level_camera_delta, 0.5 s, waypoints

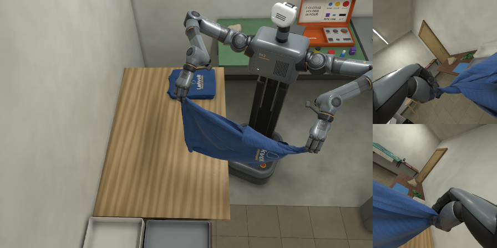R -69 1180 996, -17 92 -34, -41 -38 -83, 2, tips 16 38 124, 24 56 125, 6 57 126, -13 49 121. L 489 1215 717, -17 93 -33, 42 37 83, 0, tips 19 -47 122, 25 -63 123, 6 -54 127, -13 -54 121. Base. Camera 1758, -4 81 58, 100 5 0

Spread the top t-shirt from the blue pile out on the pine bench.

R500500501500500500498t504529486i498483493m500488495r500500500 L499499501500500500500t502476487i500508497m500514493r500500500 B500500617
